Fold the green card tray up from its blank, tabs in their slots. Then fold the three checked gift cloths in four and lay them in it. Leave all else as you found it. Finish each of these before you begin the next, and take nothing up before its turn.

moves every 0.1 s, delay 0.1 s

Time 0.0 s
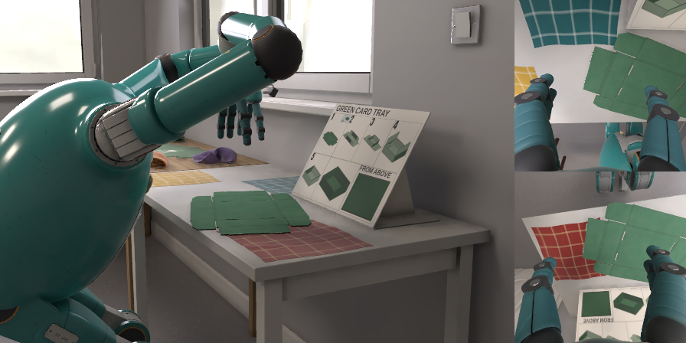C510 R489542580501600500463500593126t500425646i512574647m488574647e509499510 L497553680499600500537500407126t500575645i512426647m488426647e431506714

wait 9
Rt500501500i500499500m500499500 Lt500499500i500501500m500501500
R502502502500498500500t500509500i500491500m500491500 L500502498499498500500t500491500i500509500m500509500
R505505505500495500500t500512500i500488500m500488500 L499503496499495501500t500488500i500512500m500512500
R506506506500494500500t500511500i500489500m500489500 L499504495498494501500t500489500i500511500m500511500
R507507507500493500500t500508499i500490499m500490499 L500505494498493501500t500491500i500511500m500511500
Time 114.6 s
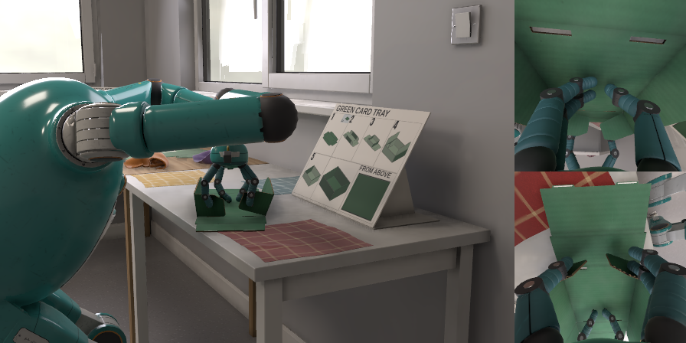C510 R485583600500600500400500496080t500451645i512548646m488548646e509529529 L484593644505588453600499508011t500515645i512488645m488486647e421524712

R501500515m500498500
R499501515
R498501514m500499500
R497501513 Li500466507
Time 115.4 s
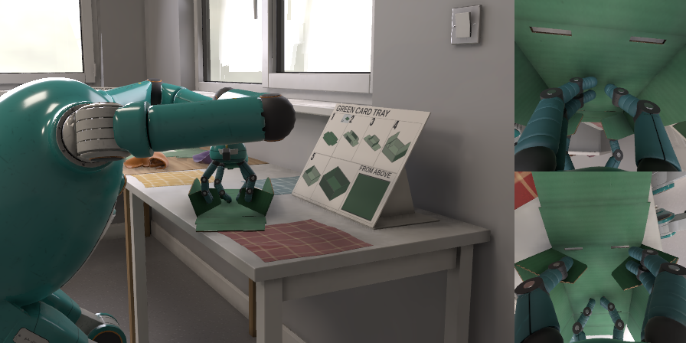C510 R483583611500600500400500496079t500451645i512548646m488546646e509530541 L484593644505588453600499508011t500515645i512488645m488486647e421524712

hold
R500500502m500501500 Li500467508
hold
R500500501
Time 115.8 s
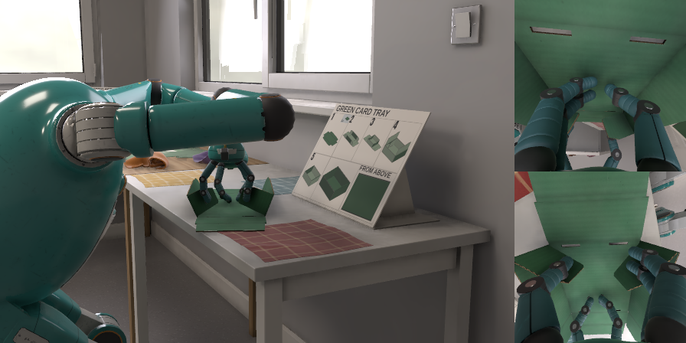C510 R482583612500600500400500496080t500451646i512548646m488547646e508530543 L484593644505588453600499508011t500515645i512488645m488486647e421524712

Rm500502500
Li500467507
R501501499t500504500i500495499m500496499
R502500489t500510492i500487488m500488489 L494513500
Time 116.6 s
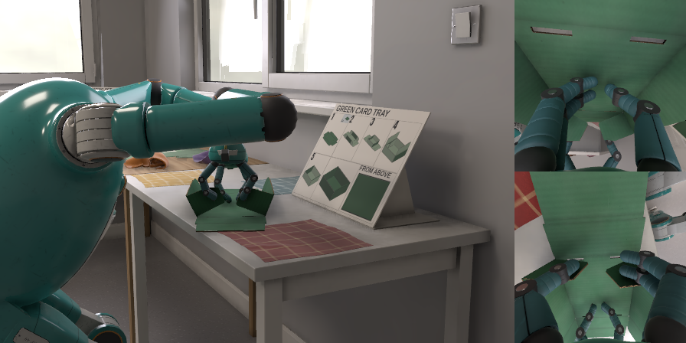C510 R483583603500600500400500499052t500463635i512532633m488533633e509529535 L484592644505588453600499508011t500515645i512488645m488486647e420525713

R503495481500513500500i500497499
R503494484499515500500t500503499i500496500
R503495486499515500500t500503500
R503497488501515501500t500499503i500499500
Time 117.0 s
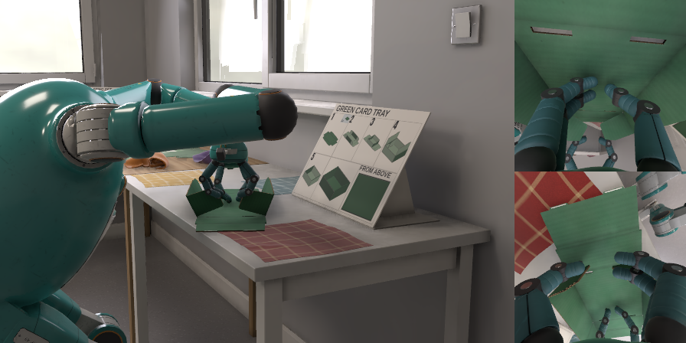C510 R485581595500600500402500518036t500471629i512525631m488524631e509527525 L484592644505588453600499508011t500515645i512488645m488486647e420525713

R503498488503516502500t500504500i500498500
R504499488504516502500
R504499489504516502500
R504500491504516502500
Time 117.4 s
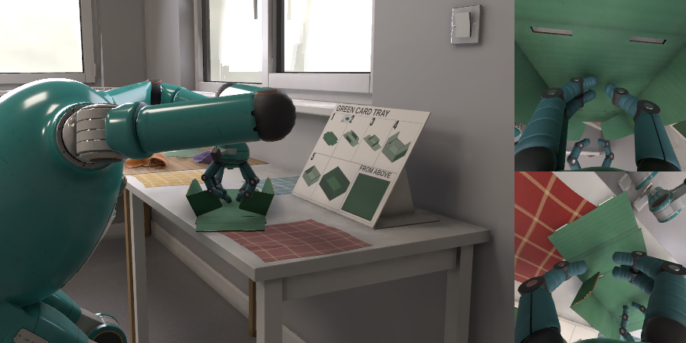C510 R486580590499600506409497540032t500474630i512523631m488523631e507527516 L484592644505588453600499508011t500515645i512488645m488486647e420525713

R503500492504516501500t500501500
R503500493504515501500e494495483
R502500494504513502500
R502500496503512502500
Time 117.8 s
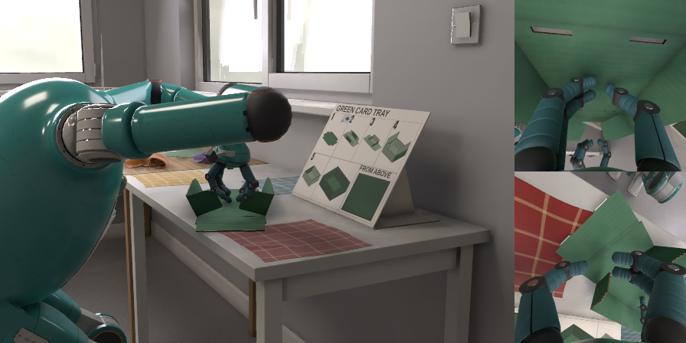C510 R487580586499599512420492560030t500476630i512523631m488523631e505526508 L484592644505588453600499508011t500515645i512488645m488486647e420525713

R501500497503511501500
R501500498503510501500
R501500499502509501500 Li500465507
hold
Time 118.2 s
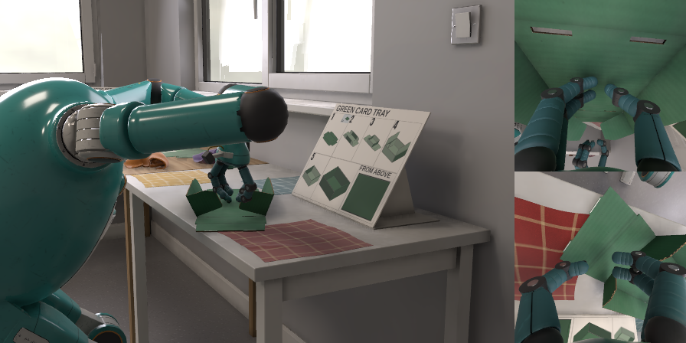C510 R487580585499599517431487572030t500476630i512523631m488523631e503525503 L484592644505588453600499508011t500515645i512488645m488486647e420524713

hold
R500500501500500500500
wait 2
L495510500
L494508500
L495507499
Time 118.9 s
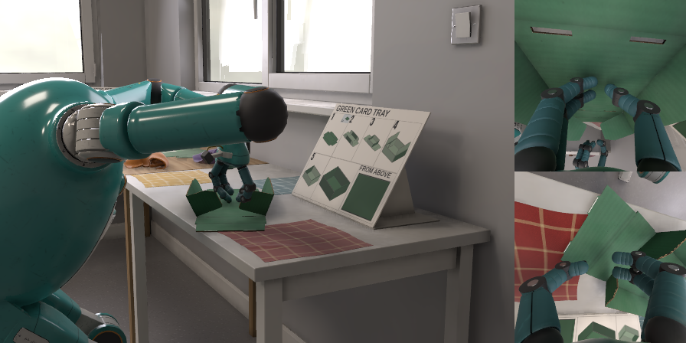C510 R487579585500598518433487573030t500476630i512523631m488523631e503525502 L484592644504588453600499508011t500515645i512487645m488486647e420524713

L495507499
L494507499i500473504
L493506500i500478503
L493506500i500483503
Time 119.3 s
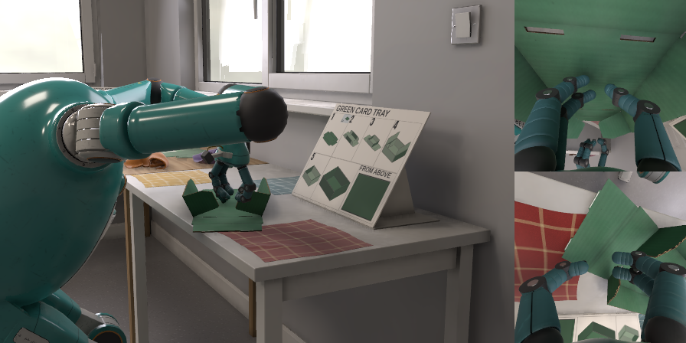C510 R487579585499598518433487573030t500476630i512523631m488523631e503525502 L483591644503588453600500508017t500515645i512475649m488486647e420524713

L493506500i500487502
L493505500i500492502
L493505500i500496501
L494505500i500499501
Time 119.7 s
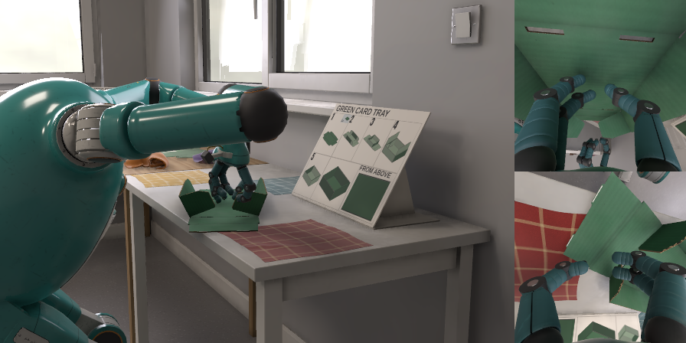C510 R487579585499598518433487573030t500476630i512523631m488523631e503525502 L481591644503588453600501508020t500515645i512471651m488486647e419524713

L495504500i500502500
L496504500i500504500
Li500505499
Li500506499
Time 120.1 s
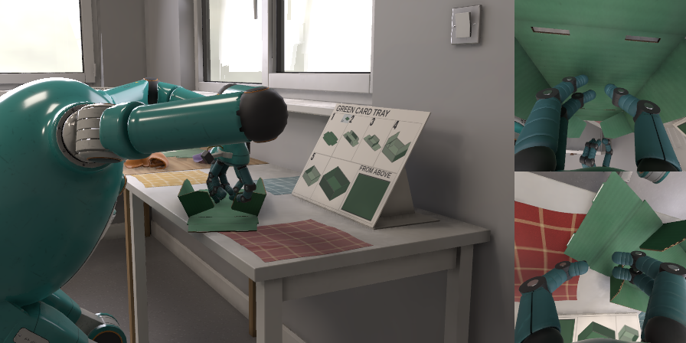C510 R487579585499598518433487573030t500476630i512523631m488523631e503525502 L479591644503588453600501508017t500515645i512475650m488486647e418524714

Li500507498
L501503501i500508498
L502503501i500509497 B499500500
L504502501i500509497 B497500500
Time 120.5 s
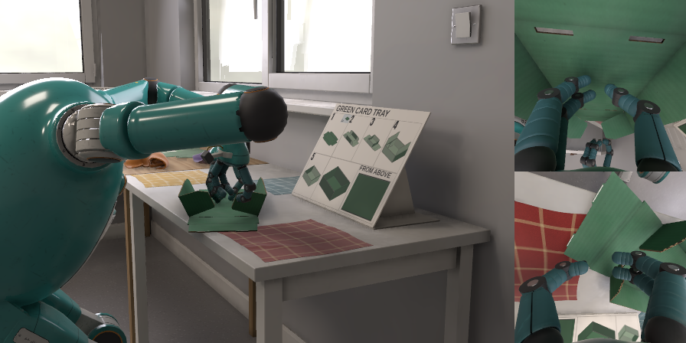C510 R487579585500598518433487573030t500476630i512523631m488523631e503525502 L479592644503588453600501508015t500515645i512479649m488486647e417524714

L505502502i500508498 B495500500
L507501503i500506498 B493500500
L509500503 B491500500
L510500504 B489500500
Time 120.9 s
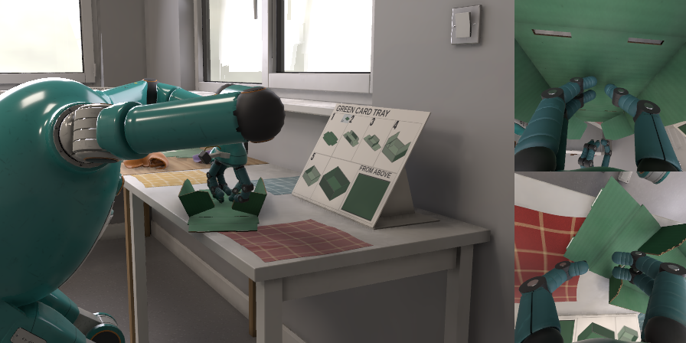C510 R486579585499598518433487573030t500476630i512523631m488523631e501525501 L479592644503588453600501508011t500515645i512488646m488486647e417524713

L511500504i500498501 B488500500
L512500504i500497501 B486500500
L513500505 B485500500
L513500506i500498501 B485500500
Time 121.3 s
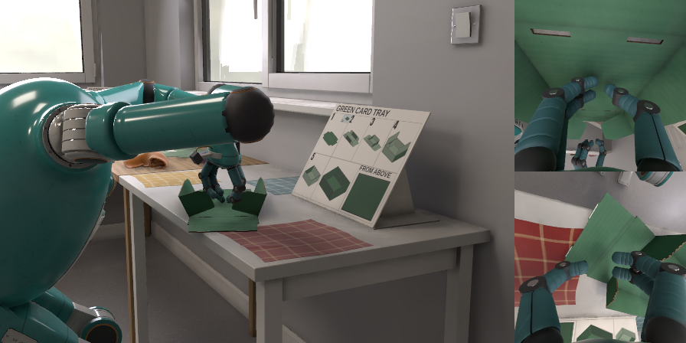C510 R481580583499598518433487573030t500476630i512523631m488523631e496525500 L479592644503588453600501508011t500515645i512488646m488486647e415525710

L514500506 B485500500
L515500506 B484500500
L514500506 B484500500
L513500505 B484500500
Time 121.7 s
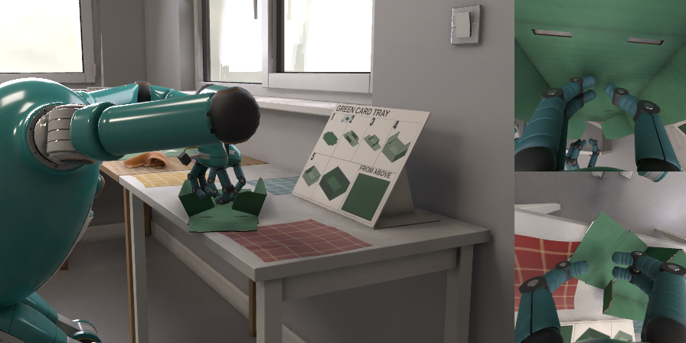C510 R475580580499598518433487573030t500476630i512523631m488523631e490525497 L479592644503588453600501508012t500515645i512486647m488486647e412526705

L513500505 B485500500
L513500505 B486500500
L512500505 B488500500
L510500504 B489500500
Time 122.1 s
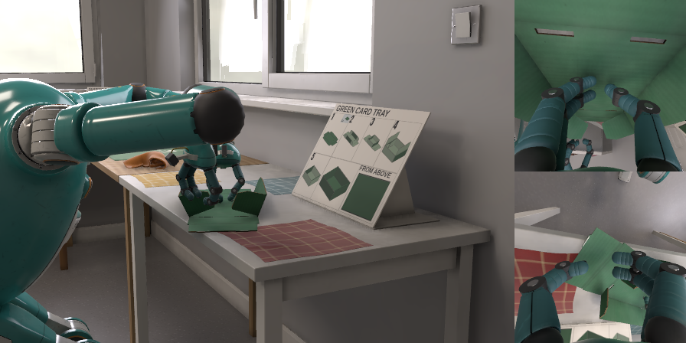C510 R468579578500598518433487573030t500476630i512523631m488523631e484525495 L478592644503588453600501508012t500515645i512486647m488486647e409528701

L509501503 B491500500
L507500503 B492500500
L505500502 B494500500
L503500501 B496500500
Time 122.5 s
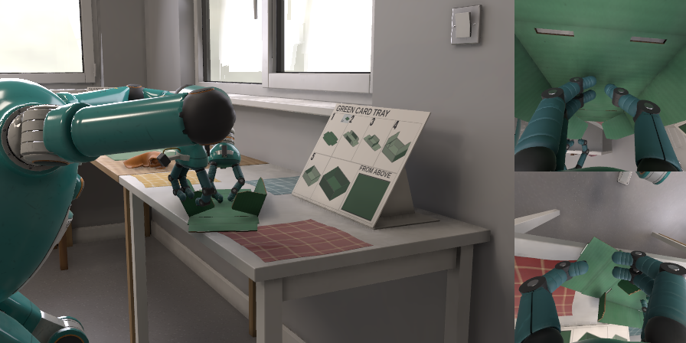C510 R464579576500598518433487573030t500476630i512523631m488523631e480525493 L478592644503588453600501508012t500515645i512486647m488486647e408528698

hold
hold
hold
R500502500501503501500
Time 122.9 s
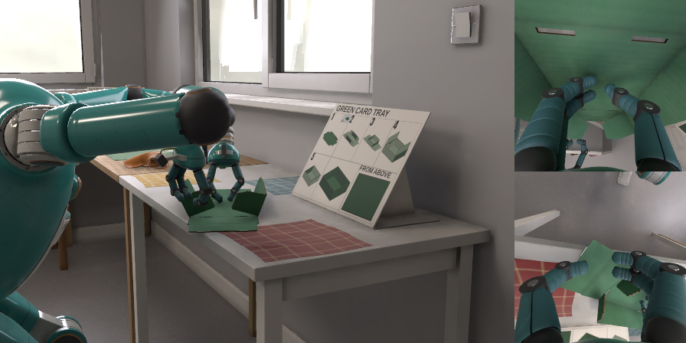C510 R464580576499598518433487573030t500476630i512523631m488523631e479525493 L478592643503588453600501508012t500515645i512486647m488486647e407529697

R501504499503506502500
R501505499504509503500
R501506499504510504500
R501507499505511504500
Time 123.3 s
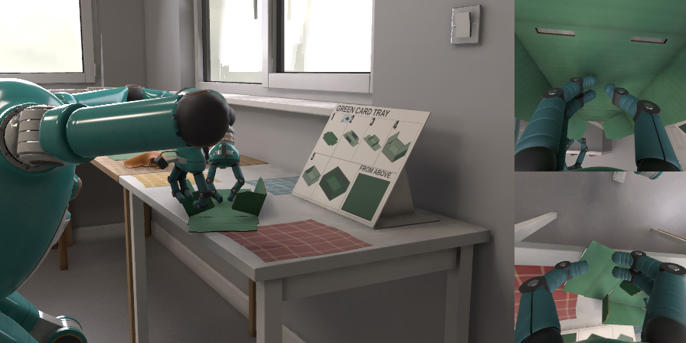C510 R464581576498598521440482578030t500476630i512523631m488523631e478526490 L478592643503588453600501508012t500515645i512486647m488486647e407529698

R501507500506512504500
R501507499506513505500
R501508499506513505500
R501509499506514505500
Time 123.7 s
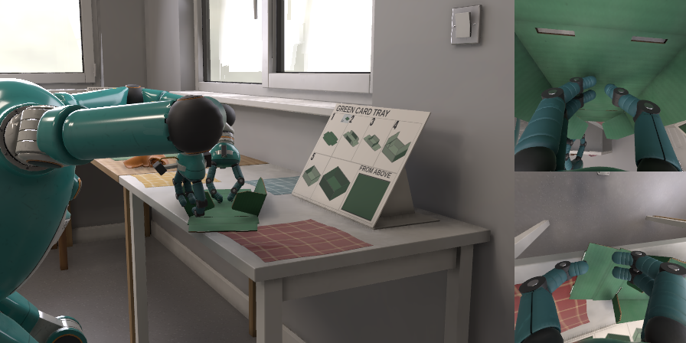C510 R464584576496596529456472585030t500476630i512523631m488523631e476528485 L478592643503588453600501508012t500515645i512486647m488486647e407529698

R501508499506514505500
R501508499505513505500
R501508499505512505500
R501507499505511504500
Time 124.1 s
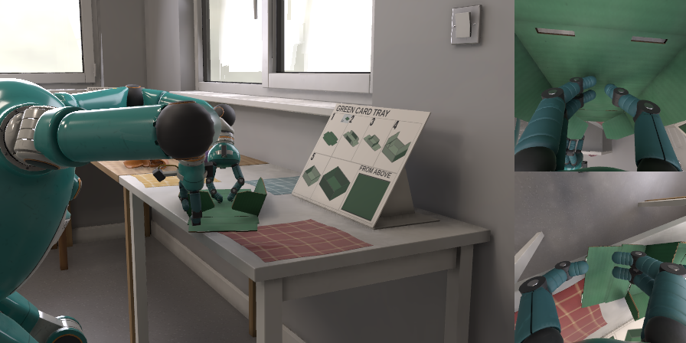C510 R465587576496592538476462589030t500476630i512523631m488523631e473530479 L478592643503588453600501508012t500515645i512486647m488486647e407529698

R501506499505511504500
R501505499504509503500
R501505499503507502500
R500503500502504502500
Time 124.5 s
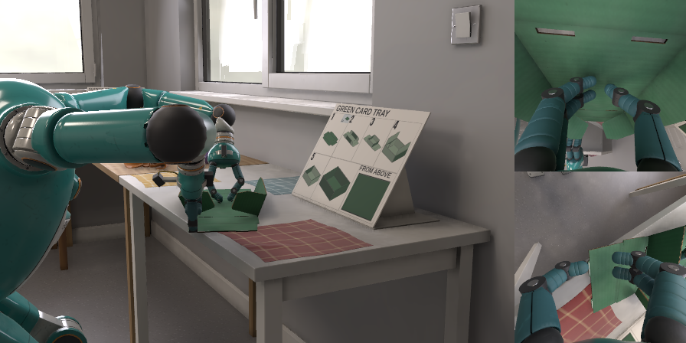C510 R465590575498589545493455589030t500476630i512523631m488523631e470531475 L478592643503588453600501508012t500515645i512486647m488486647e407529698

R500501500501502501500
hold
hold
hold
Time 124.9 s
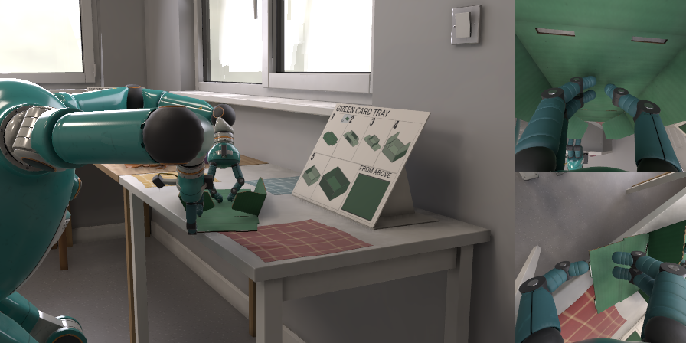C510 R465591575498588547497453588030t500476630i512523631m488523631e469531474 L478592643503588453600501508012t500515645i512486647m488486647e407529698

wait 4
L500502500
L500504500
L500507500
L500508500i500499500
R500501500 L501509500
L501509501
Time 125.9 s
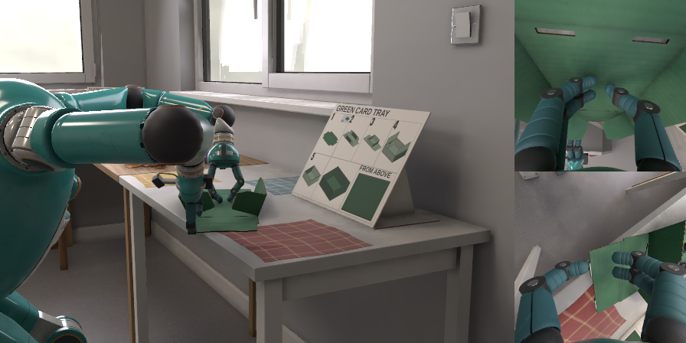C510 R465591575498588547497453588030t500476630i512523631m488523631e469531474 L478593643503588453600501508011t500515645i512487645m488486647e407529698

L500509501i500499502
L500509501
Li500499503
R501500500 Li500498503
L501510501
Li500498504
Li500498504
R501501500501500500500
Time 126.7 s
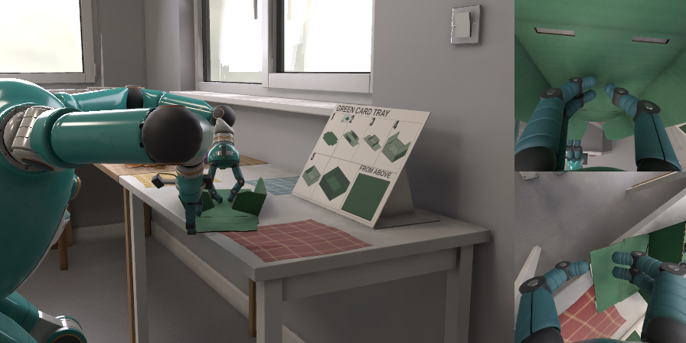C510 R465591575498588547497453588030t500476630i512523631m488523631e469531474 L478592643503588453600501508012t500515645i512487646m488486647e407529697

R500503500502500500500 Li500497503
R499505500503500500500 L500510500i500497503
R499506500503500500500
R500507500504499500500
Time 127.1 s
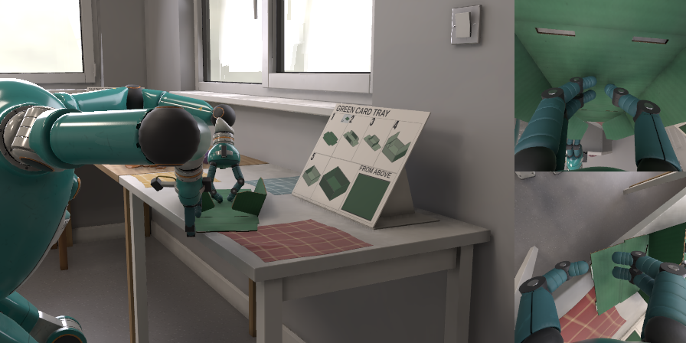C510 R464592575499587550497450587030t500476630i512523631m488523631e468531472 L478592643503588453600501508011t500515645i512487646m488486647e407529697

R500508500505499501500 Li500496503
R500509500505500501500
R501510501504500500500
R500509505503500500500
